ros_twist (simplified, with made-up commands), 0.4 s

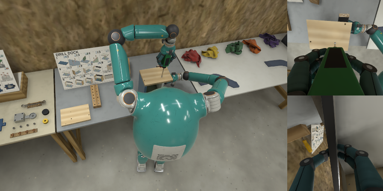R 397 -10 135, -21 98 1, -93 -21 30, 9, tips 0 -15 145, 12 11 145, -12 11 145. L 297 0 416, 1 0 -100, 26 -96 0, 35, tips 0 26 144, 12 -26 146, -12 -25 146. Base. Camera -552 215 1235, 58 -7 -81, -3 -100 7

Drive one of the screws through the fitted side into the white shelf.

right_twist: {linear: {x: 0.000, y: 0.000, z: 0.000}, angular: {x: 0.00, y: 0.00, z: 0.00}}
right_gripper: {position: 0.000}
right_thumb: {thumb_x: 0.000, thumb_y: 0.000, thumb_z: 0.000}
right_index: {index_x: 0.000, index_y: 0.000, index_z: 0.000}
right_middle: {middle_x: 0.000, middle_y: 0.000, middle_z: 0.000}
left_twist: {linear: {x: 0.000, y: 0.000, z: -0.005}, angular: {x: 0.00, y: 0.00, z: 0.00}}
left_gripper: {position: 0.020}
left_thumb: {thumb_x: 0.000, thumb_y: 0.000, thumb_z: 0.000}
left_index: {index_x: 0.000, index_y: 0.000, index_z: 0.000}
left_middle: {middle_x: 0.000, middle_y: 0.000, middle_z: 0.000}
cmd_vel: {linear: {x: 0.000, y: 0.000}, angular: {z: 0.000}}
